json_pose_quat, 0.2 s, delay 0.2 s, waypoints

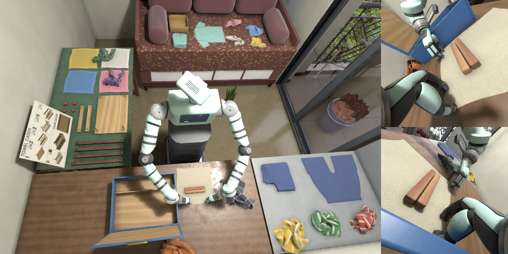R 563 -80 12, 0 1 -100, 27 96 1, 30, tips 12 18 104, 18 60 105, 4 60 105. L 564 109 14, 0 0 -100, -34 94 0, 30, tips 13 -18 104, 18 -61 105, 4 -61 105. Base. Camera 760 -206 1580, -44 13 -89, 10 99 9
{"right": {"position": [0.563, -0.080, 0.012], "rotation": [0.001, 0.134, 0.991, 0.003], "gripper": 0.030, "thumb": [0.012, 0.018, 0.104], "index": [0.018, 0.060, 0.105], "middle": [0.004, 0.060, 0.105]}, "left": {"position": [0.564, 0.109, 0.014], "rotation": [0.001, 0.173, -0.985, 0.000], "gripper": 0.030, "thumb": [0.013, -0.018, 0.104], "index": [0.018, -0.061, 0.105], "middle": [0.004, -0.061, 0.105]}, "base": [0.000, 0.000, 0.000]}

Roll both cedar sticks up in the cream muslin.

{"right": {"position": [0.562, -0.080, 0.010], "rotation": [0.000, 0.139, 0.990, 0.000], "gripper": 0.018, "thumb": [0.012, 0.023, 0.104], "index": [0.018, 0.053, 0.105], "middle": [0.003, 0.053, 0.105]}, "left": {"gripper": 0.017, "thumb": [0.013, -0.025, 0.104], "index": [0.018, -0.053, 0.105], "middle": [0.004, -0.053, 0.105]}, "base": [0.000, -0.001, 0.000]}
